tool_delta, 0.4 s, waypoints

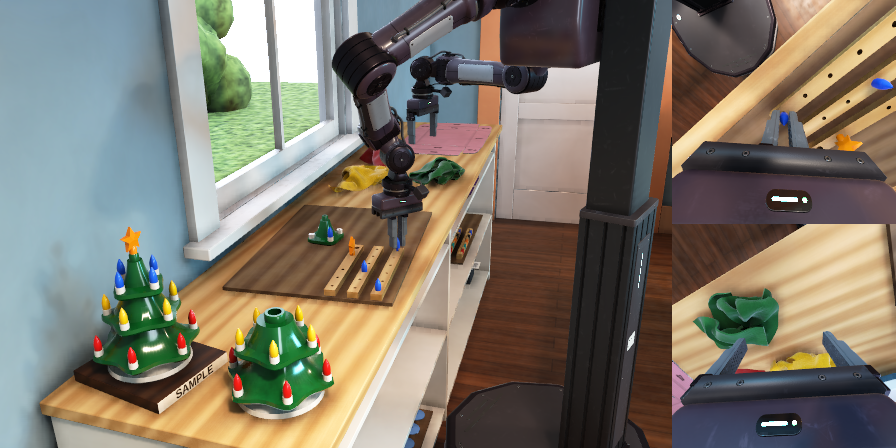R 252 462 1978, 0 100 0, -64 0 -77, 110. L 121 577 1404, 0 100 0, -89 0 -46, 12. Base. Camera 626, -1 35 94, 100 4 0

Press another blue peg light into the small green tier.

R500500500 L379549455500500500488 B500500500
